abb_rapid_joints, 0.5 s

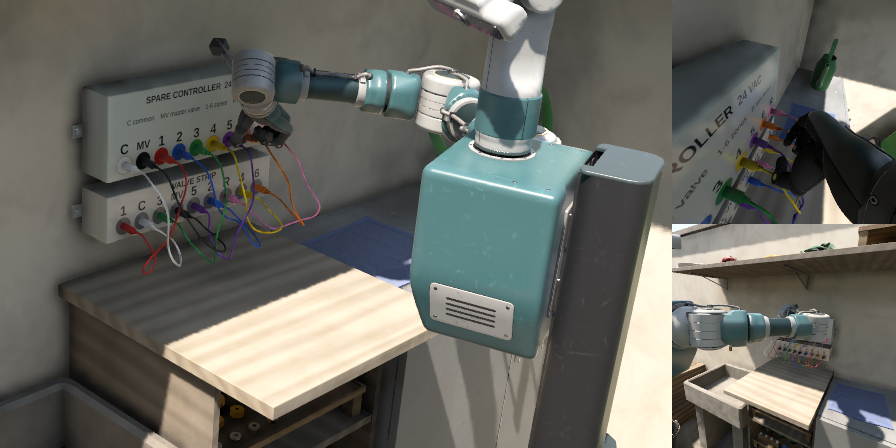R joints 86 57 -83 91 42 -106 142, 611 -417 231, 46 -14 -88, -29 -96 1, 9, tips 17 29 107, 18 63 108, 6 44 74, -10 40 66, -22 39 59. Torso joints 726. Base. Camera -254 1251 864, 35 -86 -38, -91 -41 9
MoveAbsJ [85.9,57.3,-82.6,91.0,42.3,-105.6,141.6], vmax, fine, tool0;
g_MoveTo 8.9;
Set_thumb [17.2,29.3,106.7];
Set_index [17.7,62.8,107.7];
Set_middle [6.3,43.6,73.9];
Set_ring [-9.6,40.0,65.8];
Set_little [-21.5,38.8,59.4];
Set_torso [725.7];
Set_base [0.0,0.0,0.0];

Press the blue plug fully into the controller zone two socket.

MoveAbsJ [85.7,43.4,-82.1,86.1,42.4,-112.4,147.6], vmax, fine, tool0;
g_MoveTo 5.4;
Set_thumb [17.8,32.2,106.0];
Set_index [18.3,62.1,107.2];
Set_middle [6.3,43.6,74.9];
Set_ring [-10.6,40.0,65.8];
Set_little [-21.4,38.8,60.0];
Set_torso [728.3];
Set_base [0.2,0.0,0.0];
